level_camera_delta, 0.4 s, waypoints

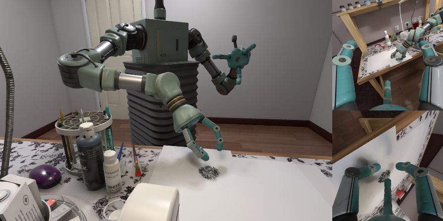R 115 271 436, 51 71 -48, 28 -67 -69, 42, tips 0 -27 146, 26 15 147, -26 15 147. L 272 45 724, -44 7 -89, -87 -25 41, 142, tips 0 82 147, 71 -41 147, -71 -41 147. Camera 302, -1 32 95, 100 2 0

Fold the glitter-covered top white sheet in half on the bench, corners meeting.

R506502532500500500506t500492502i500500500m500500500 L500500500
